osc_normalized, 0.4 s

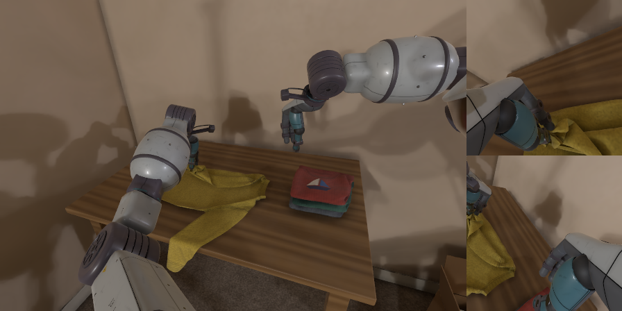R 759 -126 213, 0 0 -100, 99 -13 0, 36, tips 21 30 153, 30 87 155, 6 86 154. L 1002 179 66, -4 8 -100, -99 16 5, 0, tips 18 -49 154, 33 -61 154, 5 -67 155. Base. Camera 139 238 551, 85 -23 -48, -29 -96 -5

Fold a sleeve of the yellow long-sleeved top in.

[0.000, 0.000, 0.000, 0.000, 0.000, 0.000, 0.38, 0.000, 0.000, 0.000, 0.000, 0.000, 0.000, 0.000, 0.000, 0.000, 0.004, -0.003, 0.011, 0.063, 0.020, -0.411, 1.00, 0.000, 0.000, 0.000, 0.000, 0.000, 0.000, 0.000, 0.000, 0.000, 0.000, 0.000, 0.000]
